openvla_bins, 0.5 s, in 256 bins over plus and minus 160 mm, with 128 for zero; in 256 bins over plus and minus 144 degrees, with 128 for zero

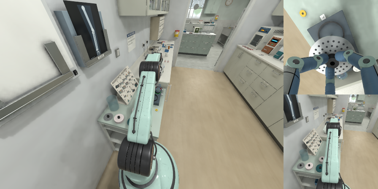R 123 -117 940, 0 75 66, -29 -63 72, 17, tips 0 -13 144, 17 8 145, -16 8 145. Base. Head -89 41. Camera 774, 0 -75 -66

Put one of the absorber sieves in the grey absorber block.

129 135 134 128 128 128 4 128 128 128 128 128 128 128 128 128 128 128 128 128 128
